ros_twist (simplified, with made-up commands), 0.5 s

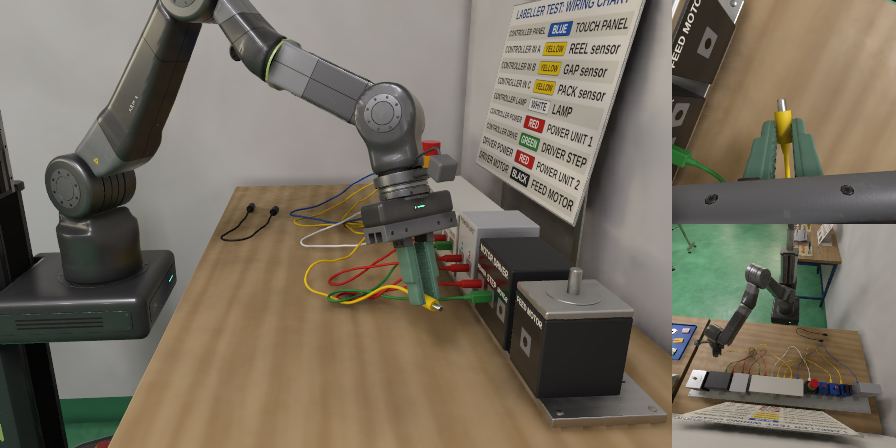R 603 -416 956, 17 -31 -94, -88 -47 0, 13. Base. Camera 455 -1025 1242, 6 95 -30, 100 -7 -1

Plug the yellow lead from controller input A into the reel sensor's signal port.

twist: {linear: {x: -0.200, y: 0.147, z: 0.072}, angular: {x: 0.00, y: 0.00, z: 0.35}}
gripper: {position: 0.000}
cmd_vel: {linear: {x: 0.000, y: 0.000}, angular: {z: 0.000}}
